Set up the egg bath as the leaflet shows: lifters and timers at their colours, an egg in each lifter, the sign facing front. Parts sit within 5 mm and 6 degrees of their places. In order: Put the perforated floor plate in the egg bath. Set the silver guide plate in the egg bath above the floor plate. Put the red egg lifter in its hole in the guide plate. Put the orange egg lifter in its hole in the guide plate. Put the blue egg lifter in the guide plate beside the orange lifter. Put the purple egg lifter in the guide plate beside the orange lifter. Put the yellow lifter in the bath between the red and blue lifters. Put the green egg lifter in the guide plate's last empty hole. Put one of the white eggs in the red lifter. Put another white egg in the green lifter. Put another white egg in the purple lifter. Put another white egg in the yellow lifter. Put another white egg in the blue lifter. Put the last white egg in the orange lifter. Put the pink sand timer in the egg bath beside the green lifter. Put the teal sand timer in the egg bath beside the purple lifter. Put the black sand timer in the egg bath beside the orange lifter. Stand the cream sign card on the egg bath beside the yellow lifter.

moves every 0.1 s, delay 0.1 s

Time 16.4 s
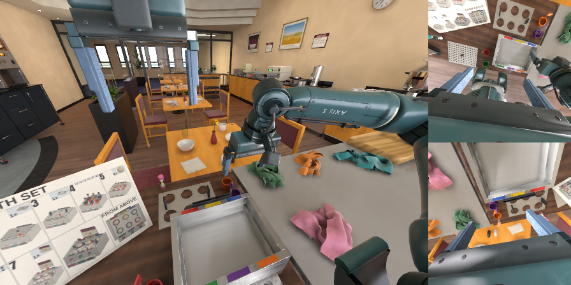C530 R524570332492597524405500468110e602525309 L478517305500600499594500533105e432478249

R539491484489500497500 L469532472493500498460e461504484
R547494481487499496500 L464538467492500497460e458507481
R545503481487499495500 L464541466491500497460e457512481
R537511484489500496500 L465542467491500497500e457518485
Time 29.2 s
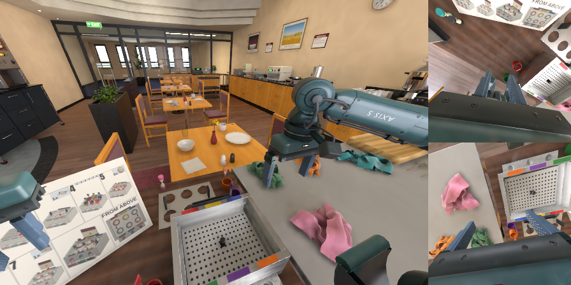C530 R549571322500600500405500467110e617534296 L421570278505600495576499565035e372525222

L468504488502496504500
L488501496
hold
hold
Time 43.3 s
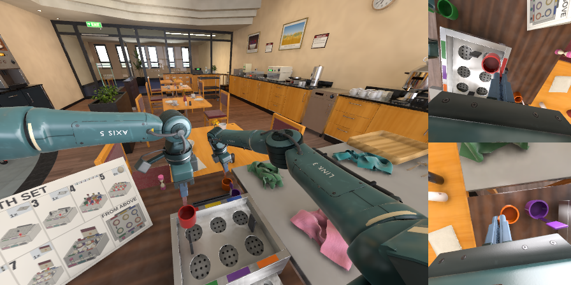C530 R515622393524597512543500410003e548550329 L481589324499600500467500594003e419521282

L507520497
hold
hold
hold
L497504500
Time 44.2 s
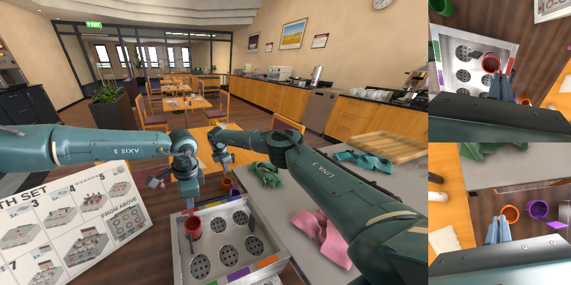C530 R515622393524597512543500410003e548550329 L483599323500600500470500595003e421526285

L500506500
L500505500
hold
L500500500
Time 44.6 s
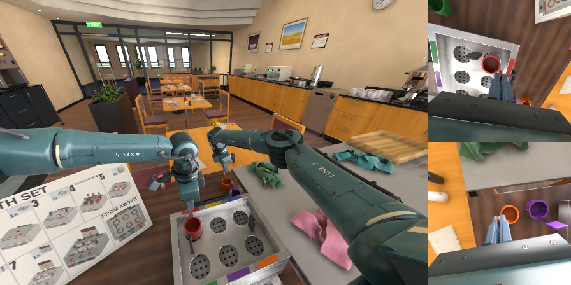C530 R515622393524597512543500410003e548550329 L483601323500600500470500595003e421527285

hold
R500497499 L500502500
R500482499 L500512500
R500465500 L500521500e501508502
R500448500 L500519500e502506502
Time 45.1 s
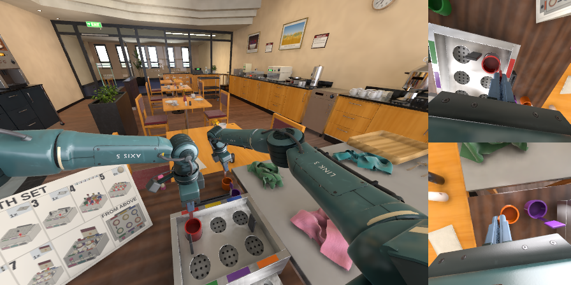C530 R515620392524596512544500410003e549548330 L483603323500600500470500595003e421528285

R500438496 L500510500
R501436487e516461496 L500504500
R503439477500501500500 L500502500500500500519
R505445466 L500501500
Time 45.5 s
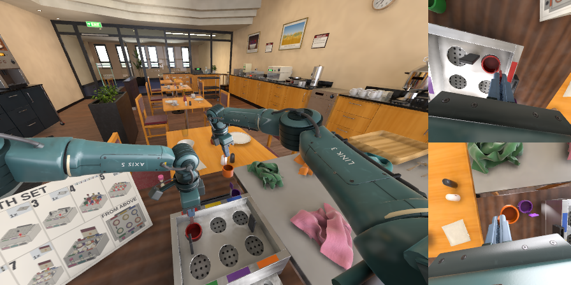C530 R516595390524596512544501410003e554534329 L483609323500600500470500595003e422530286

R507449458499502500500
R508452453
R508455450499503500500
R508458448e527475483 L500499500
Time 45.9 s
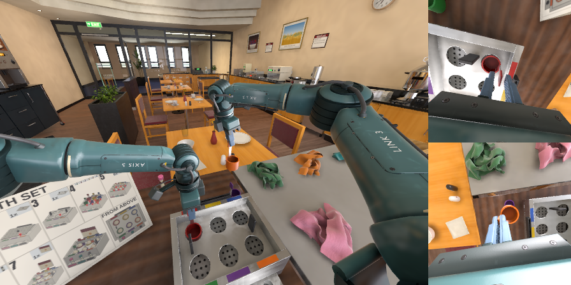C530 R519572373524596512542501409003e568521324 L483609323500600500470500595022e422531286

R508459447499502500500e523469479 L499496499
R508460446499502500500e520464474 L495483498500498500500
R509462444499503500500e519466471 L487472495500495500500
R509465442499503500500e518469469 L469475486500489501500
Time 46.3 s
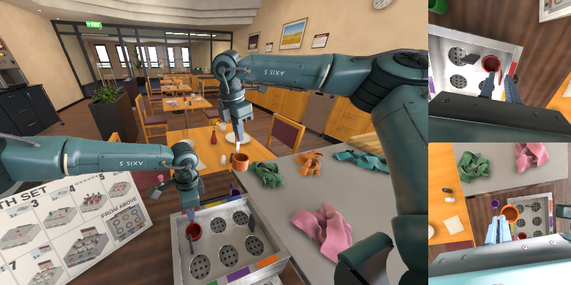C530 R523555351524596511539501408003e579508315 L483606322500600500469500595022e421529285

R509470440499503500500e518475471 L450486479499483502506
R508482439499503500500e519485476 L440494475498480502500
R509499442e518494483 L439497474498480502500
R507527457499502500500e514503494 L439499474498479503500
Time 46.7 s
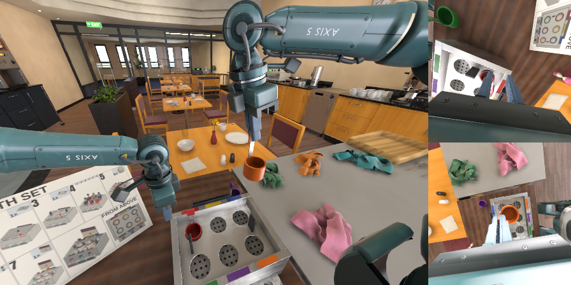C529 R527543325524596511535501406003e587497303 L464599315499600499449500586028e405522276

R503552475499502500500e507511506 L440500475497479503500
R501565489e501517514 L440502475497480502500
R500568496e496519518 L439502475497480502500
R500567499500500500500e492519520 L440501474497479502500
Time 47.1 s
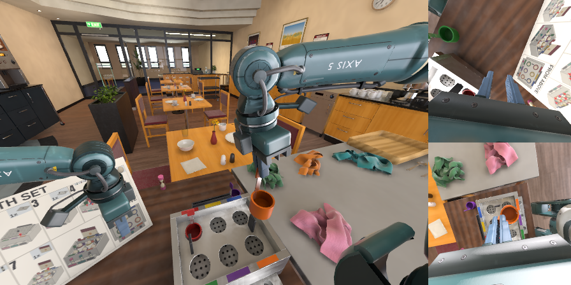C530 R530562312525596509533500406003e591501304 L438598304496600495425500567028e387521258

R500567500e488520521 L439501473497479502500
R500559501e487519519 L440503474497480502500
R500548501 L440504474497480502500
R500528500 L440503474497479502500e483524453
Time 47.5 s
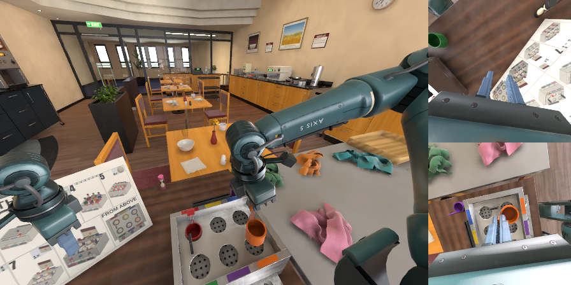C530 R530589312525596509533500406003e586509313 L413599292497599491409501541028e375524237

L440503473496479501500e488523456
R499500500 L439504473496479501500
L440504475497480501500
L440505474497480501500
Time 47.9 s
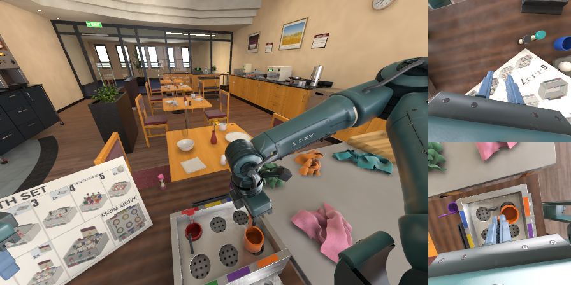C530 R530596312524597509533500406003e584512315 L387600281499599485401501511028e370533218

L441506474497480500500
L441506474497479500500
L440507474496479500500
L441508475496480500500
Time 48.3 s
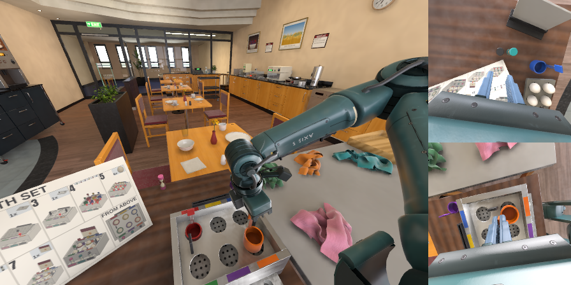C530 R530596312524597509533500406003e584512315 L362602270505598482402501480028e369539206

L441509475497480500500
L443510476498480500500
L443512477498481500500
L450516481498484500500
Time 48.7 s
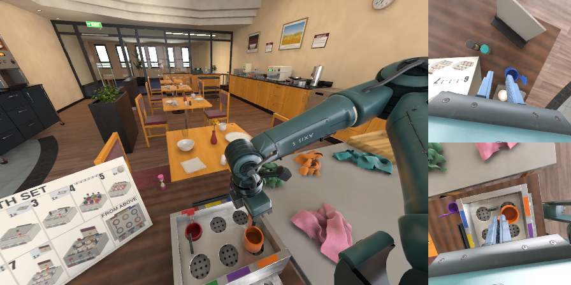C530 R530596312524597509533500406003e584512315 L337606259513597480412501452028e369541207

L461518485498487500500
L478512492499492500500
L492504498
hold
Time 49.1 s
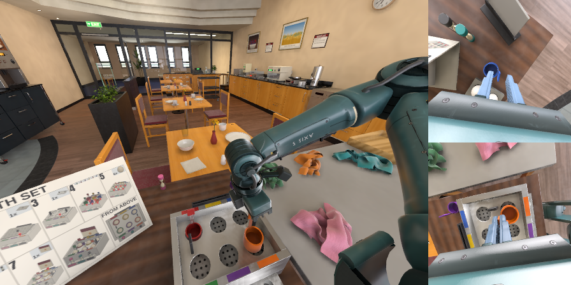C530 R530596312524597509533500406003e584512315 L321612252518596481424501435028e369543217

hold
R505504501500501500500e508508501
R509508503500502501500e515519502 L499501500
R508508502
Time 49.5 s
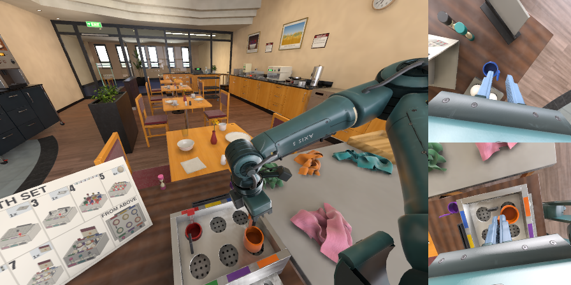C530 R530597312524597508533500405003e586513315 L321613252517597481424501435028e369543217

R503506501
R500505500
R499506500
hold
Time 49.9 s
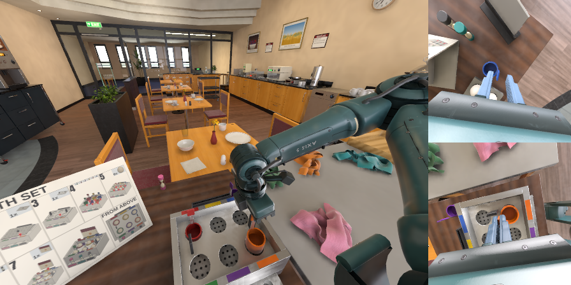C530 R532600313523597508532500405003e588518316 L321613252517597481424501435028e369543218

hold
R500500500
hold
R500502500 L500502501
R501512500 L501511502
